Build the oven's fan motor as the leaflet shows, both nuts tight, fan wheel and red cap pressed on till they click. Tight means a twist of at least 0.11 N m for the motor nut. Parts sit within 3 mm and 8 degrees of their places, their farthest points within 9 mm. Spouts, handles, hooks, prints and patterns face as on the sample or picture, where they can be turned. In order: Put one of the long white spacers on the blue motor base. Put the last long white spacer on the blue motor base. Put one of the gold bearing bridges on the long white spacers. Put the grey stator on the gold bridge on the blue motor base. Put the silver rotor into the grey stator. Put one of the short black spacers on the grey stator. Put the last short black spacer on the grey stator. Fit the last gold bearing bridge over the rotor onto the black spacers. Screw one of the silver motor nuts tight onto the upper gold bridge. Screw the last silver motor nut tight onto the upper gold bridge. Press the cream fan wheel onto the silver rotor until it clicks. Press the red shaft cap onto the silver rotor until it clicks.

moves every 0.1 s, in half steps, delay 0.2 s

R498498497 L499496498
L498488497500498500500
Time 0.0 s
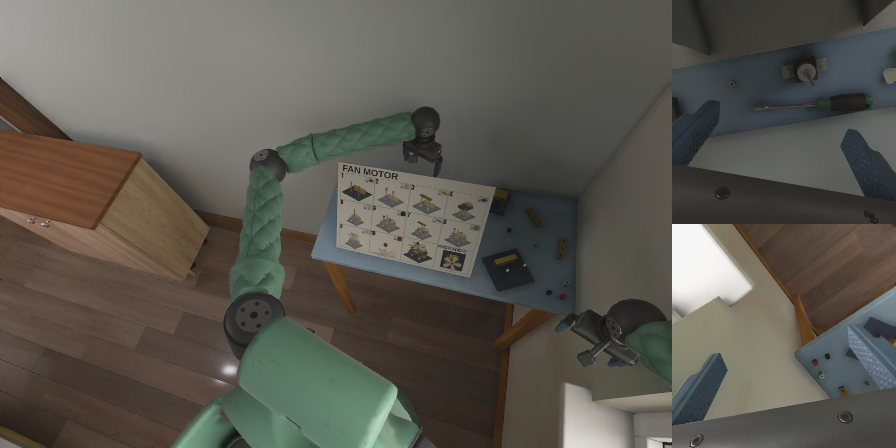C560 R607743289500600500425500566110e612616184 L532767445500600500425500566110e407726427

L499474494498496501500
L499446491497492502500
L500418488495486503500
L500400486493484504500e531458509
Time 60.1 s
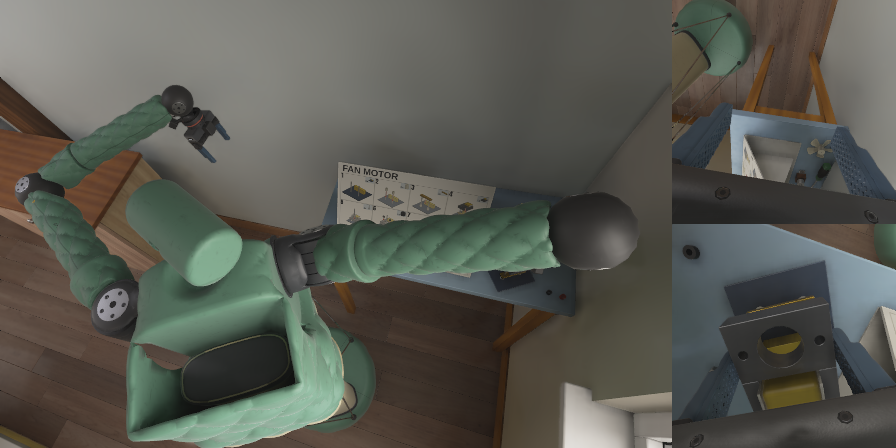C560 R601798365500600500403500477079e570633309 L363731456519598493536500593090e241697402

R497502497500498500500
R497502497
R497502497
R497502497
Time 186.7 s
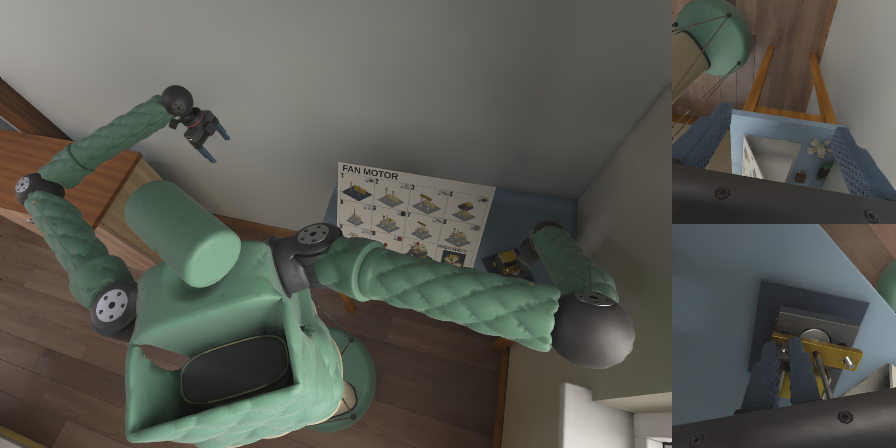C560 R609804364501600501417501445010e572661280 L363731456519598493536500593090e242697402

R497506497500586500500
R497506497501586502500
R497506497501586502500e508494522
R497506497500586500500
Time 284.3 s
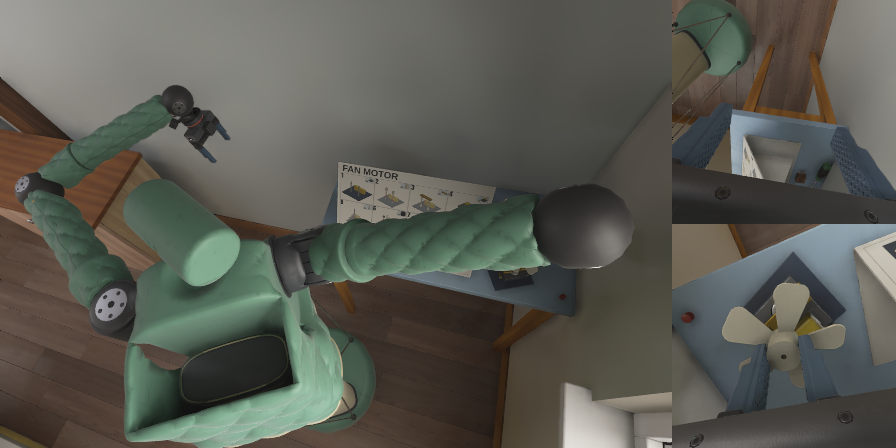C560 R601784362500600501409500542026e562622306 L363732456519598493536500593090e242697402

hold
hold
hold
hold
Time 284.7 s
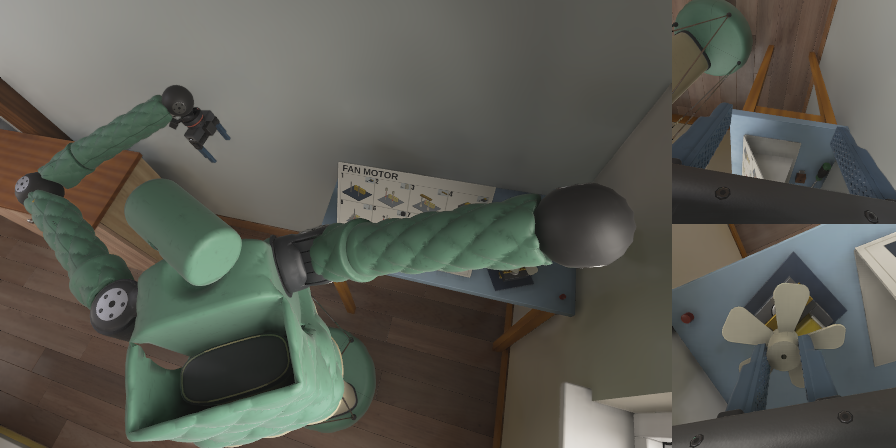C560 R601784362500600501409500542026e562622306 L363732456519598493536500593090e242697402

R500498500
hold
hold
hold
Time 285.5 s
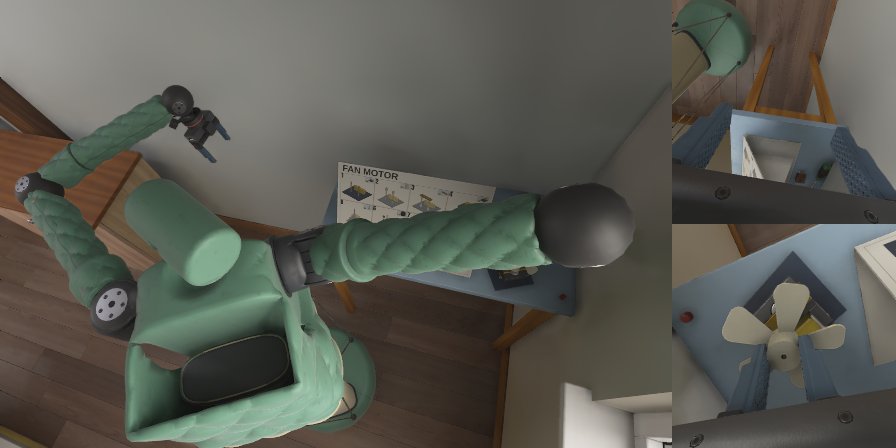C560 R601784362500600501409500542026e562622306 L363732456519598493536500593090e242697402

R498508494
R499508496
R497508497
R497506497
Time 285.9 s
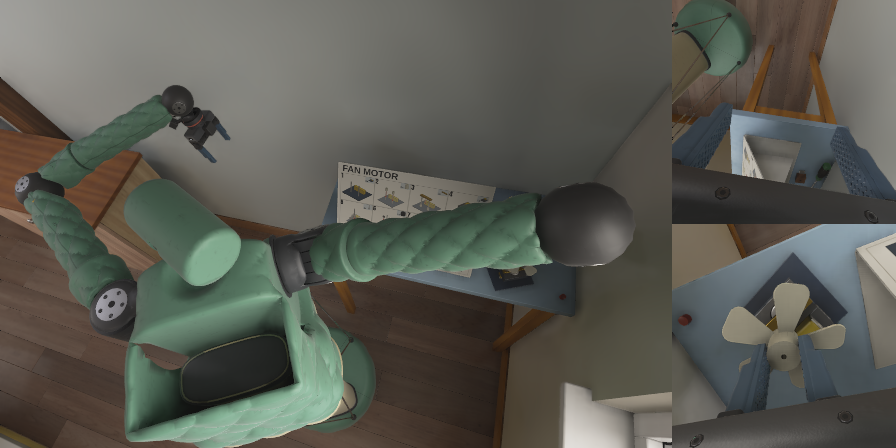C560 R601786362500600501409500542026e563623307 L363732456519598493536500593090e242697402

R497506497
hold
hold
hold
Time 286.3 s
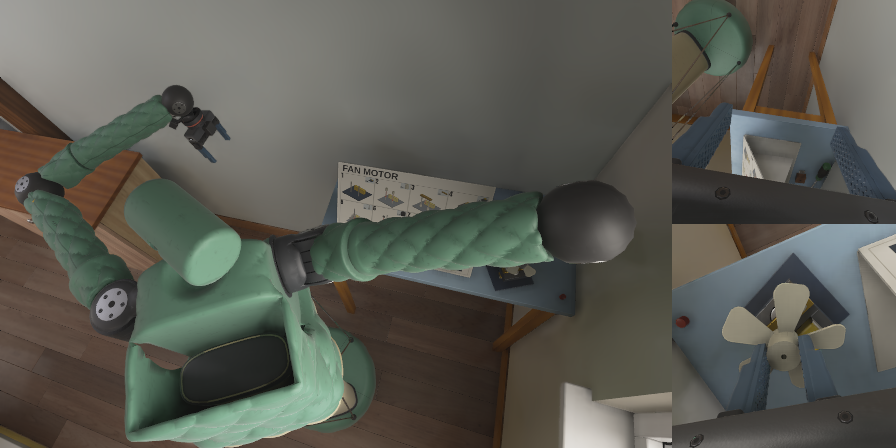C560 R601788362500600501409500542026e564624308 L363732456519598493536500593090e242697402

R497510497
R497524497
R499530498
R500528497
R500524497
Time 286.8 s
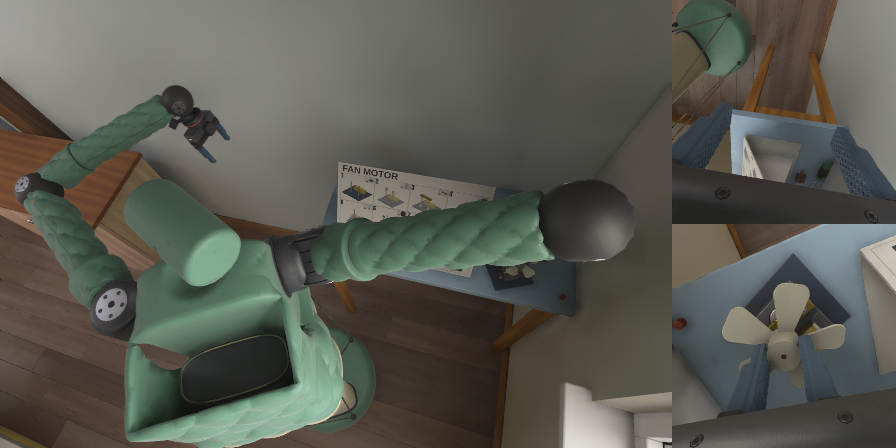C560 R601790362500600501409500542026e566625310 L363732456519598493536500593090e242697402

R499516496
R497510497
R497514497
hold
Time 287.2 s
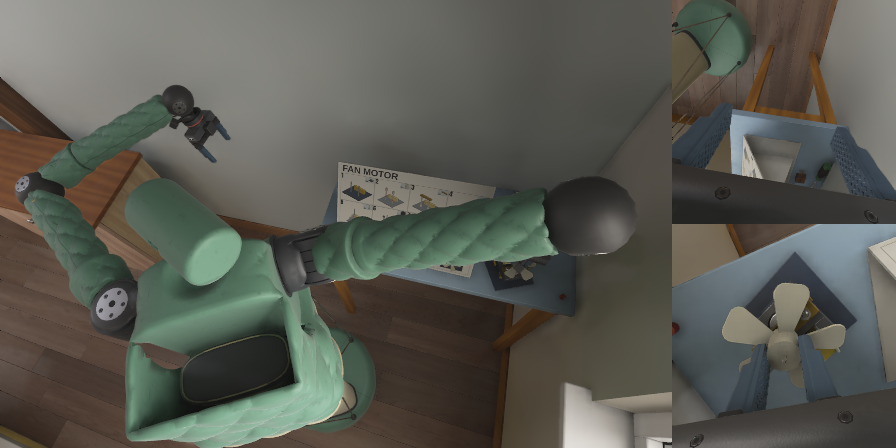C560 R601796362500600501409500542026e568628313 L363732456519598493536500593090e242697402

hold
hold
hold
R497508497
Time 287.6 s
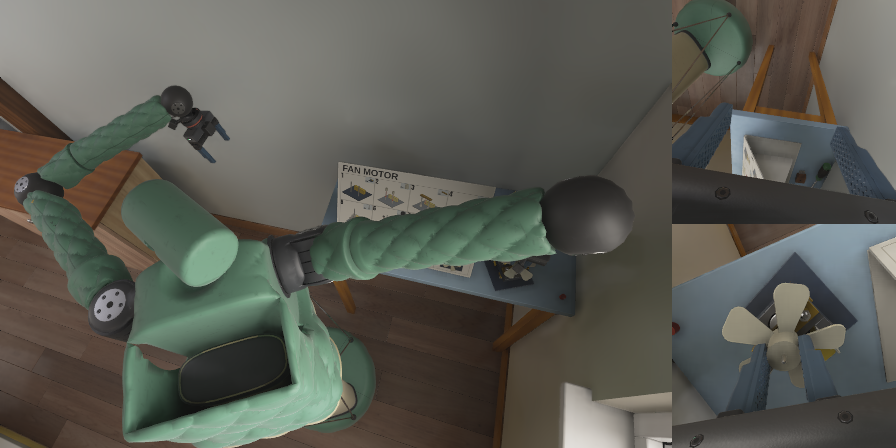C560 R601796362501600501409500542026e569629313 L363732456519598493536500593090e242697402

R497500497
R497494497e499494517
R497490497
hold
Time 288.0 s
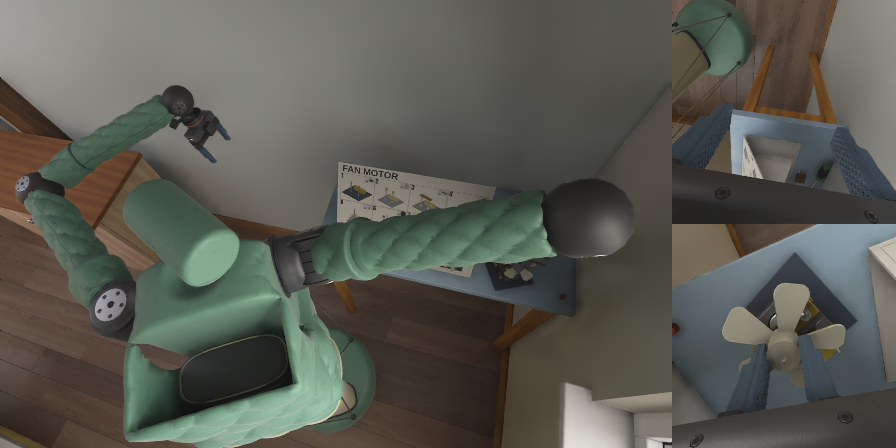C560 R601796362500600501409500542026e568629312 L363732456519598493536500593090e242697402

hold
R497492497
hold
R497494497
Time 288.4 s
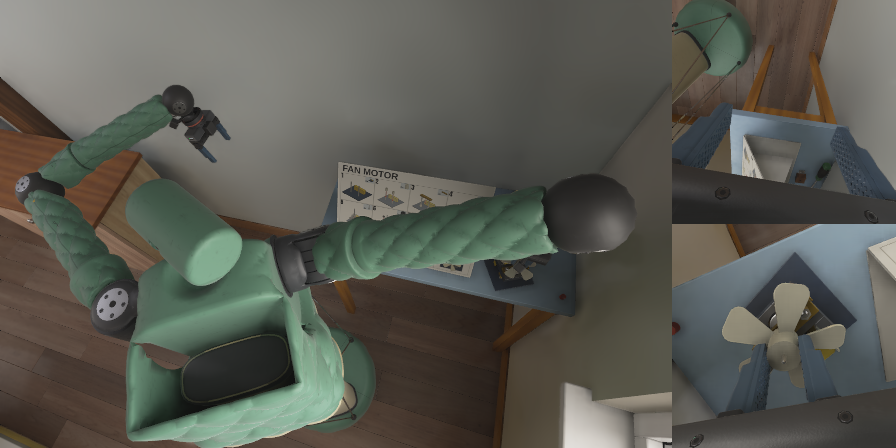C560 R601795362500600501409500542026e568628313 L363731456519598493536500593090e242697402

R497496497
R497498497500498500510
R497500497500498500508
R499500498500500500500
hold
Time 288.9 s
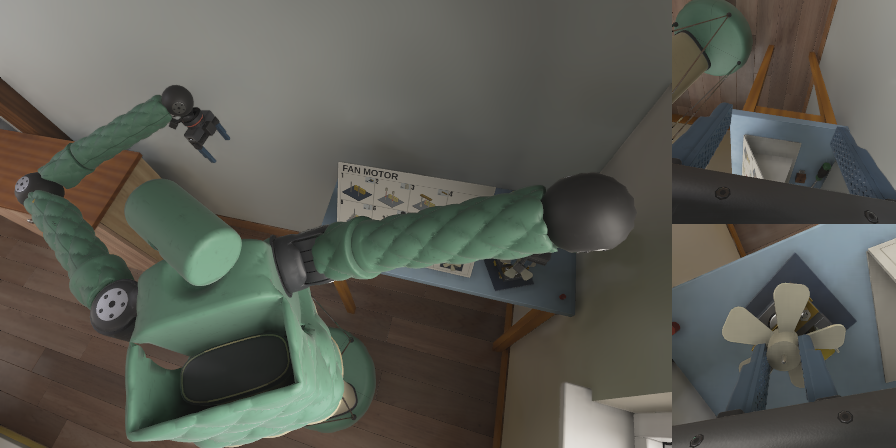C560 R601795362500600501409500541026e568627314 L363731456519598493536500593090e242697402

hold
hold
hold
R499482496
R499468496
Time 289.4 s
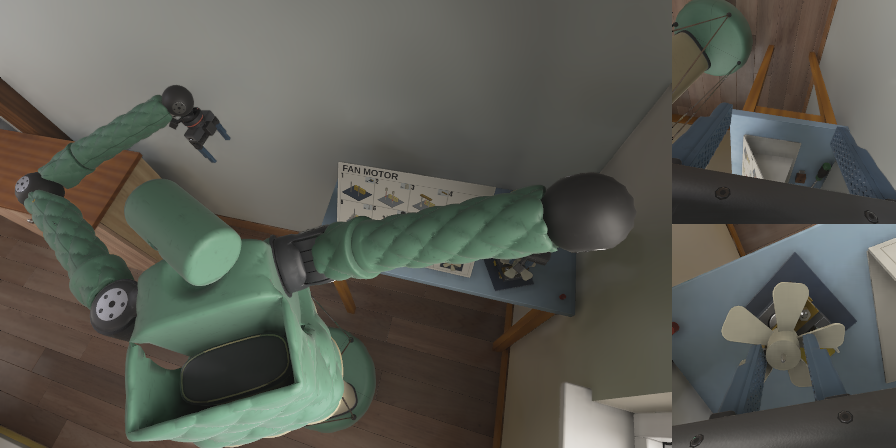C560 R601795362500600501409500542034e568628314 L363732456519598493536500593090e242697402

R504458492502506499500
R510460487503514500497
R524472479504524499500
R538488471506532498500
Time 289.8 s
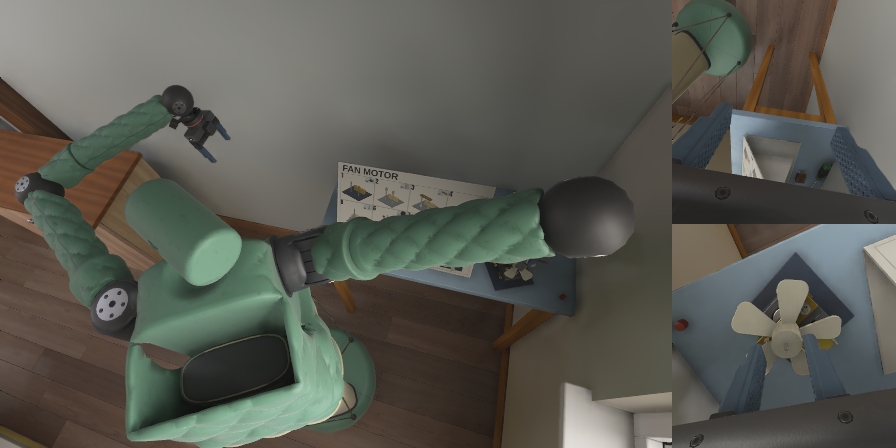C560 R602789361501600501410500544034e565625310 L363732456519598493536500593090e242697402

R548508467506536495500
R549520469506536495500
R548526473506536495500
R546528474505536493500
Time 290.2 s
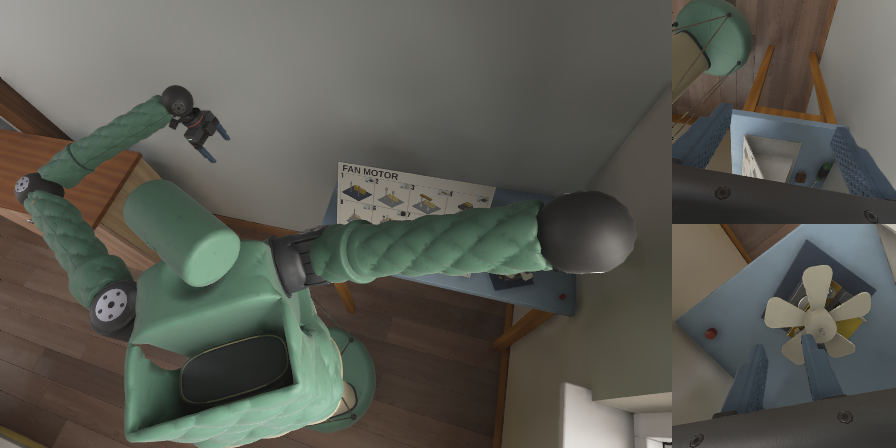C560 R610789356503600505423500564031e564625305 L363731456519598493536500593090e242697402

R543528474503536495500
R543530474503538495500
R542532475505536493500
R543534474504538492500
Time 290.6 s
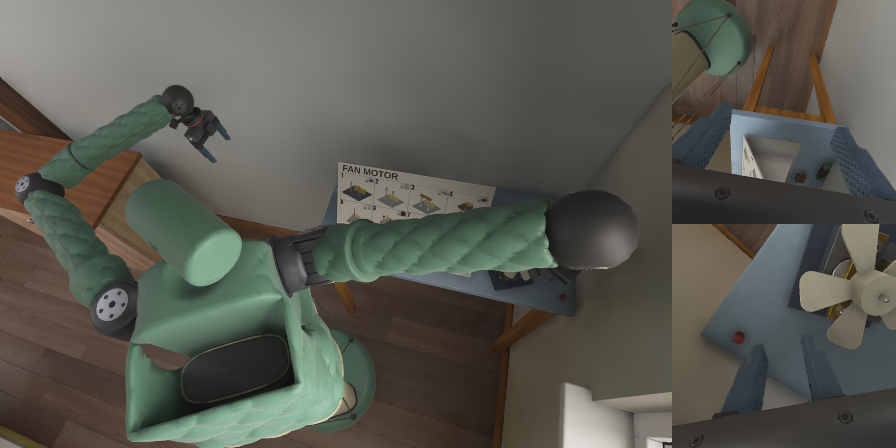C560 R620795351508599506442499582031e568629308 L363732456519598493536500593090e242697402

R542534475502536493500
R543536474502536493500
R545532475504536492500
R539532475502534493500
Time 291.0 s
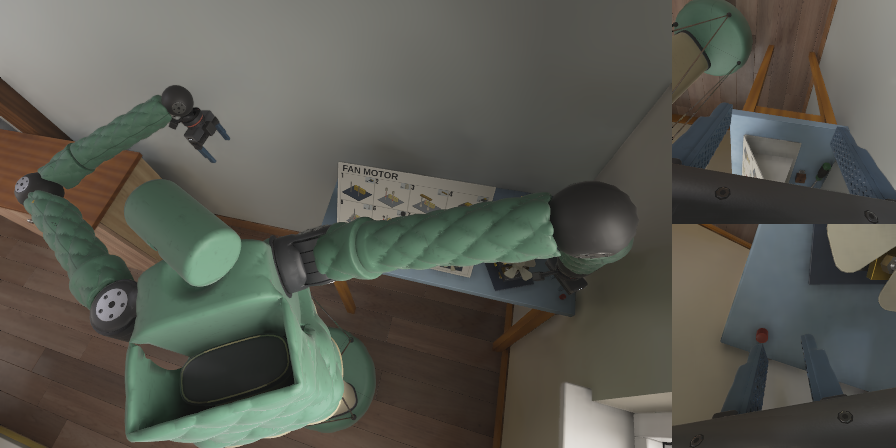C560 R629803346514599505467500594031e573635315 L363732456519598493536500593090e242697402

R530530480500530494500
R521526485500524494500
R509520492499516496500
R502514496500508497500
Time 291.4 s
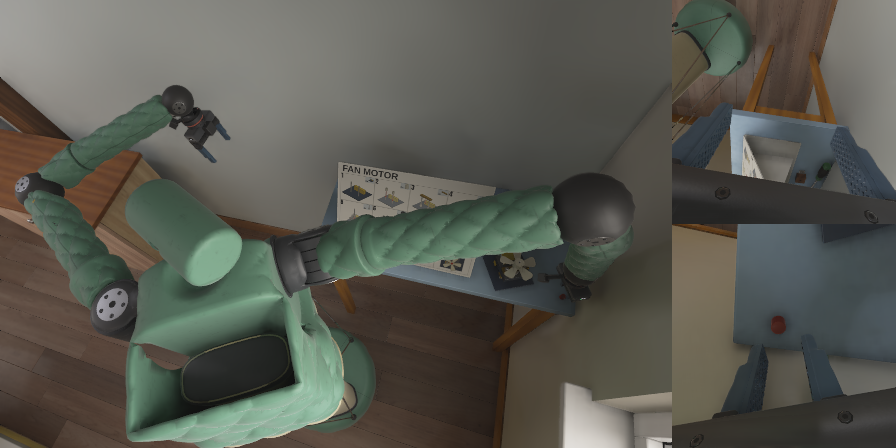C560 R637811342519598503490499599031e577641322 L363731456519598493536500593090e242697402

R499508498
R499500496
hold
hold
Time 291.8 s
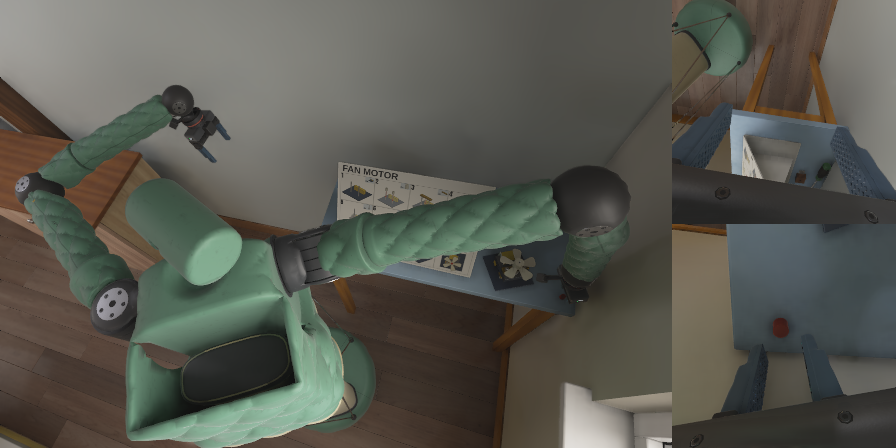C560 R638814342521598502495499600031e579644328 L363732456519598493536500593090e241697402

R499506498
R499518498
R499532498
R499536496
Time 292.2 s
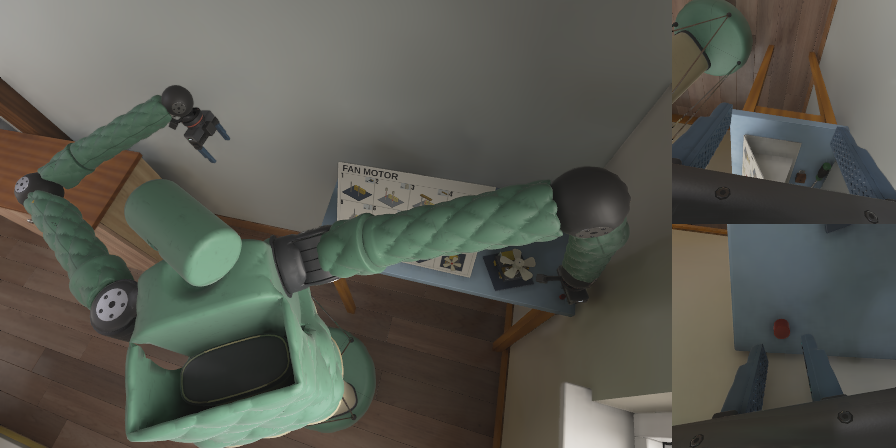C560 R638815342521598502495499600031e579644328 L363731456519598493536500593090e241697402

R499528496
R499516498
R499504496
hold
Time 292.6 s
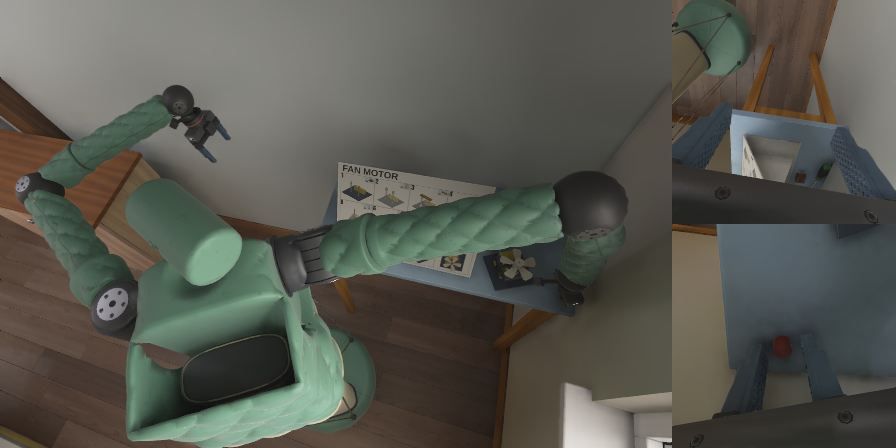C560 R638822341521598502495499600031e582650329 L363732456519598493536500593090e242697402

hold
R499498498500500500476
hold
hold
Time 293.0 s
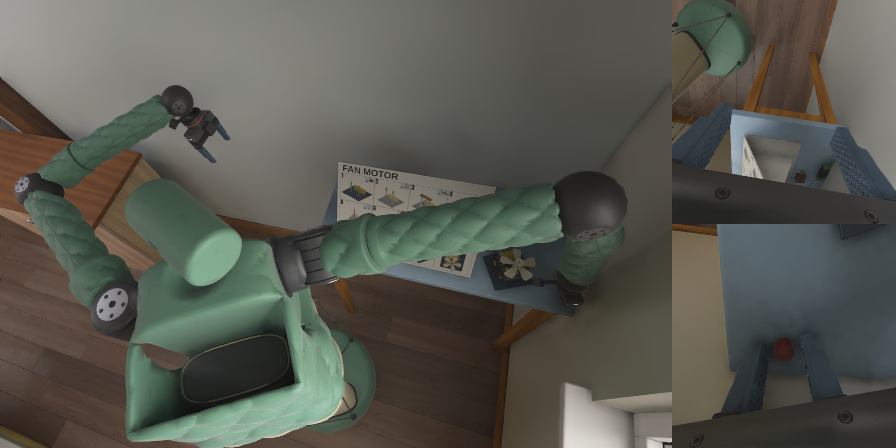C560 R638822341521598502495499600031e582651330 L363732456519598493536500593090e241697402

hold
hold
hold
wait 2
R496482498
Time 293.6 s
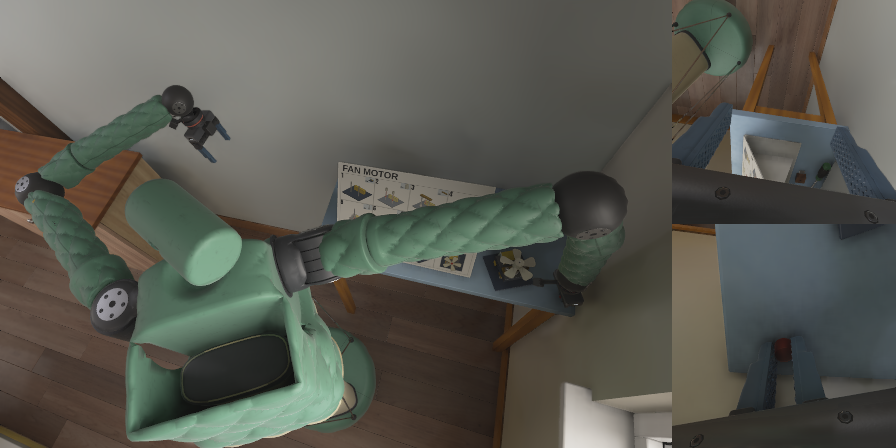C560 R638823341521598502495499600015e582651330 L363732456519598493536500593090e241697402

R490466501
R472446510
R451432523
R436422530
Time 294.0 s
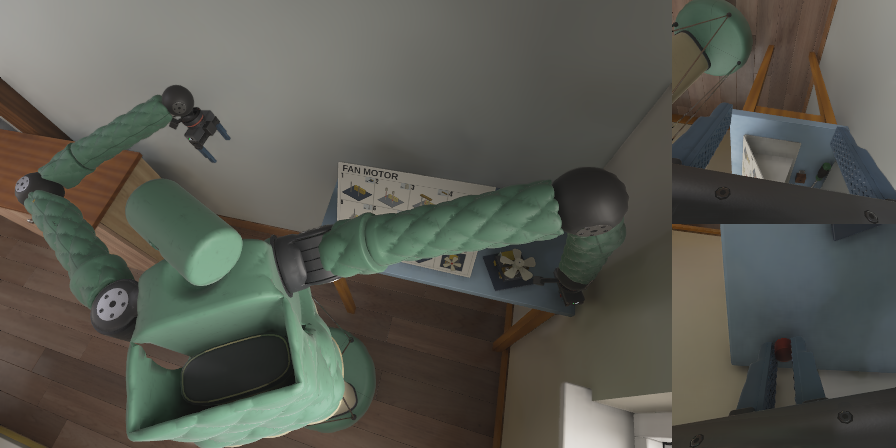C560 R637818342521598502495500600015e581648330 L363732456519598493536500593090e241697402

R429416534
R429418534
R430420535
R429422537
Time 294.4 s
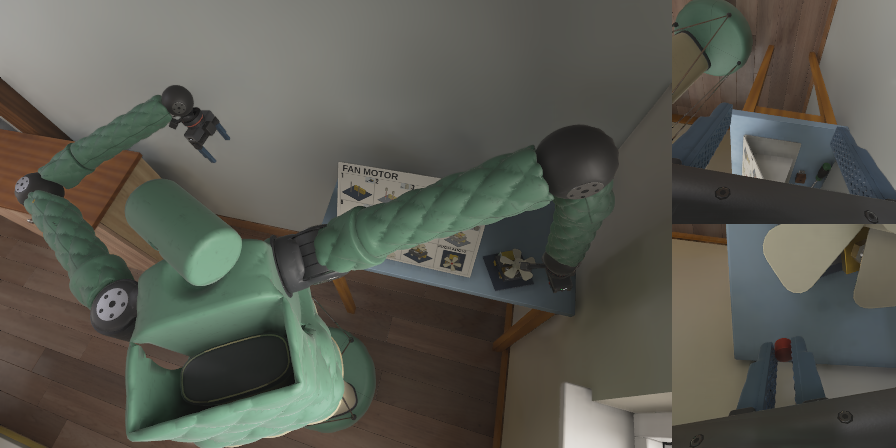C560 R624802349522598501495500600015e573632339 L363732456519598493536500593090e241697402

R429426537
R435434534
R444448529
R458476522
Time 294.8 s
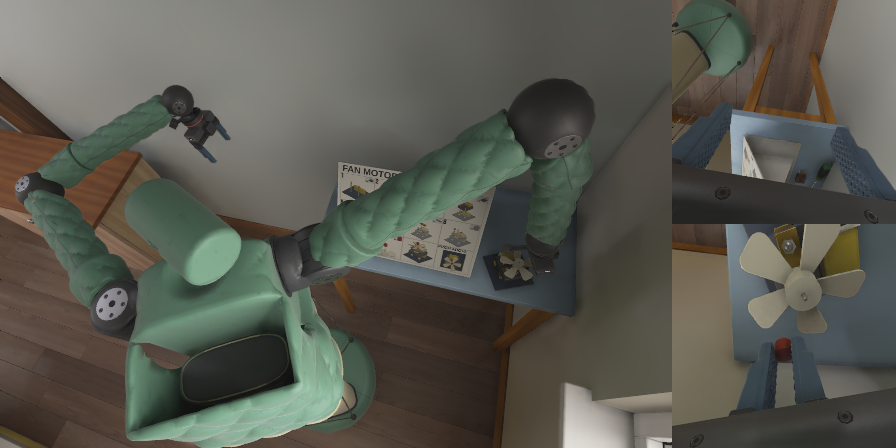C560 R609787357522598501495500600015e561615348 L363732456519598493536500593090e242697402

R470500515
R484516506
R494518500
R500512497
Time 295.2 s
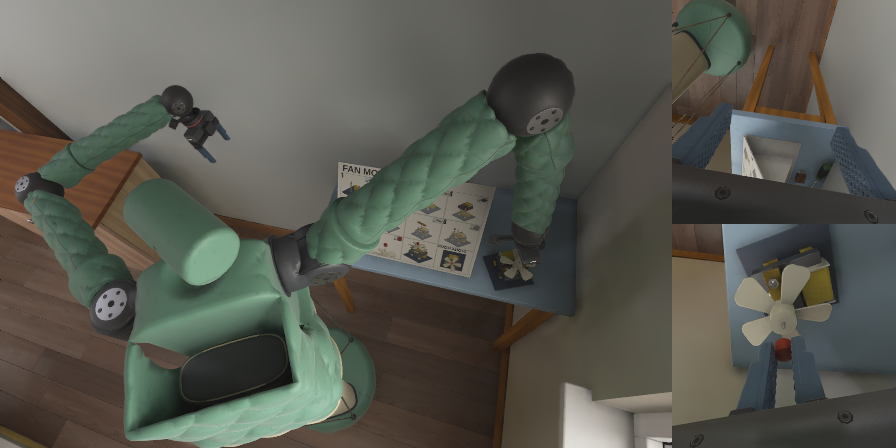C560 R601783362521598501495500600015e554609355 L363732456519598493536500593090e242697402

hold
hold
R495494497
hold
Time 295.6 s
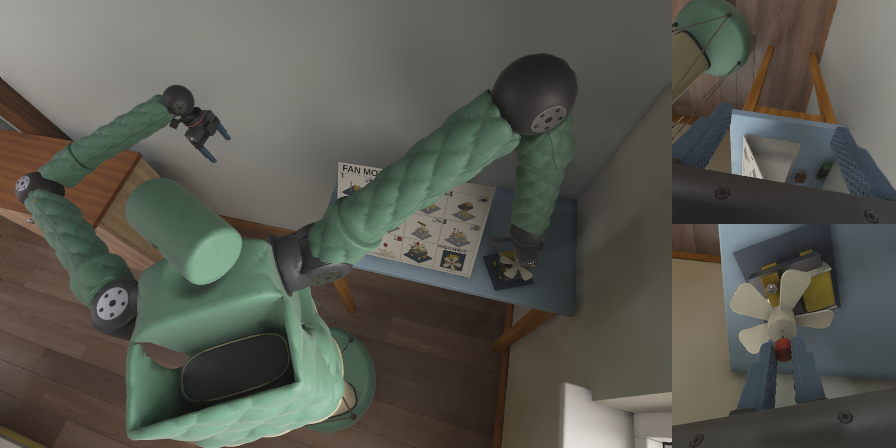C560 R601786362521598502495499600015e556611357 L363731456519598493536500593090e242697402

R499500498
R502506499
R500508497
R500508497
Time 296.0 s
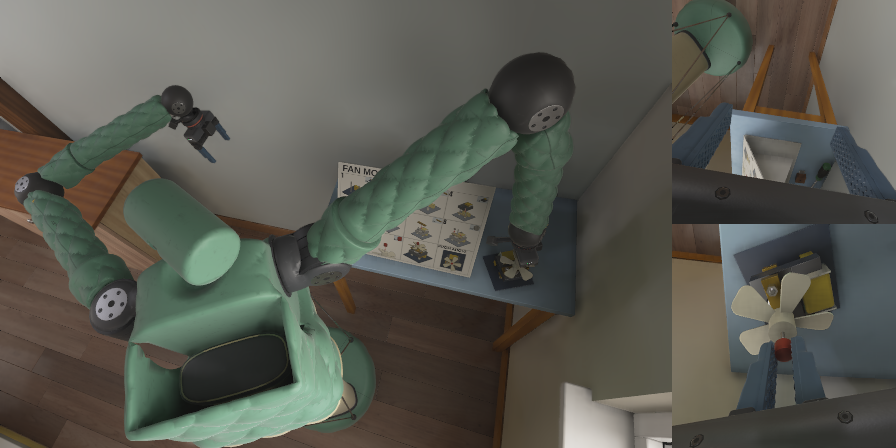C560 R601786362521598502495499600015e556611358 L363732456519598493536500593090e242697402

R499508496
R496508495
R496506495
R497506497
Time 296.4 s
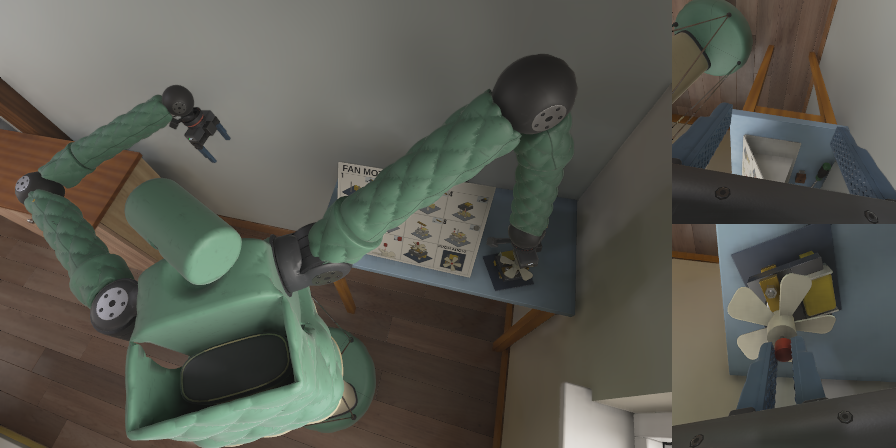C560 R601789362521598502495499600015e557613359 L363732456519598493536500593090e242697402

hold
hold
hold
hold
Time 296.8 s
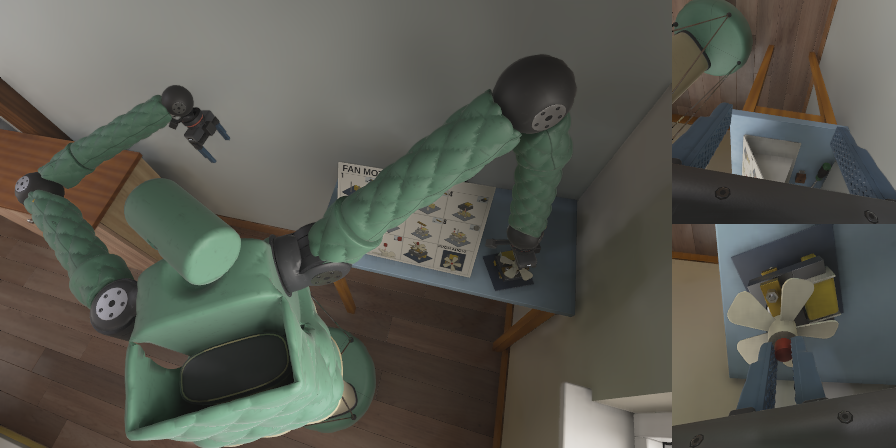C560 R601790362521598502495499600015e558614361 L363732456519598493536500593090e242697402

hold
R499502498
R499508498
R500510497
R499514496
R499516496
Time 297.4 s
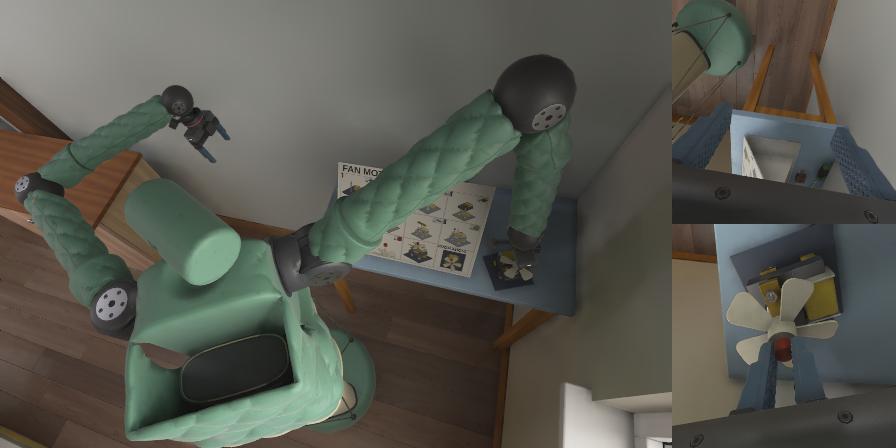C560 R601791362521598502495499600015e558615361 L363731456519598493536500593090e242697402

hold
hold
hold
R499506498
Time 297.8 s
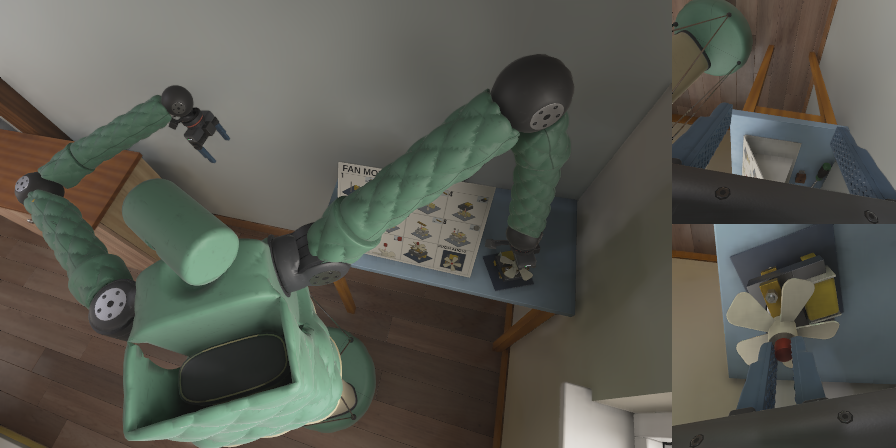C560 R601791362522598502495499600015e559616362 L363732456519598493536500593090e242697402

R497498497
R499492496
R499488496
R497488497
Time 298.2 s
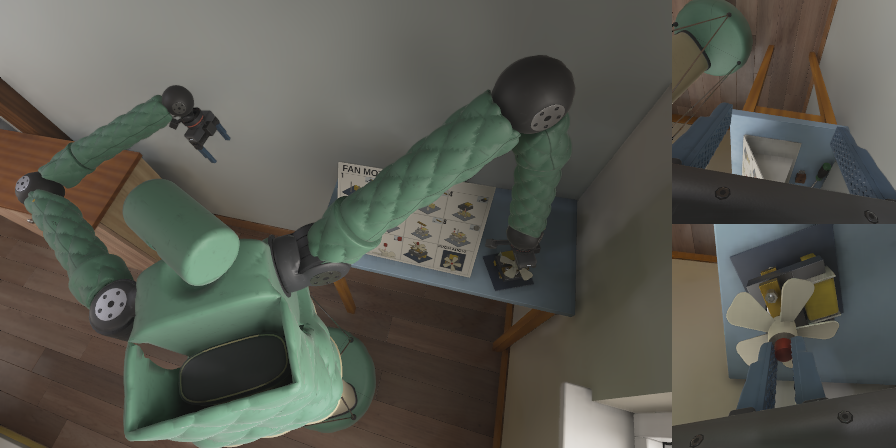C560 R601791362521598502495499600015e559615361 L363732456519598493536500593090e242697402

hold
hold
hold
R497494497
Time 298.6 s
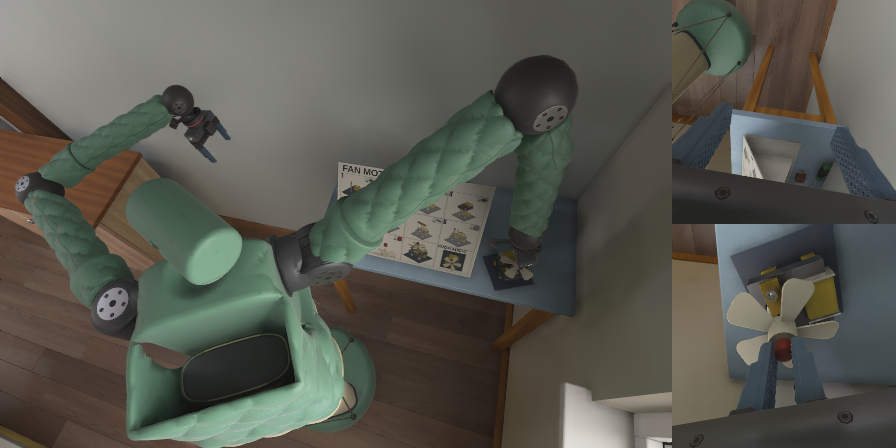C560 R601790362521598502495499600015e558614360 L363731456519598493536500593090e241697402

R497496497500500500510
R497498497500500500508
hold
hold
